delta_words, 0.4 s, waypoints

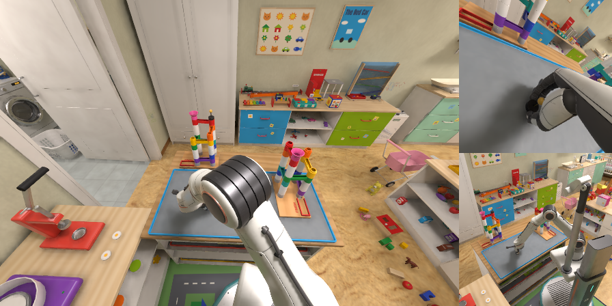R -107 824 465, 1 100 0, 53 0 85, 31, tips 22 42 176, 33 94 178, 9 93 177, -14 57 89, -30 56 80. Base. Camera 1633, 0 68 74, 100 0 0

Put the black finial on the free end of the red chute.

R up 5 tipaway 0 close 15t501510498i499494499m500495499r500501493l500502495 B500500500
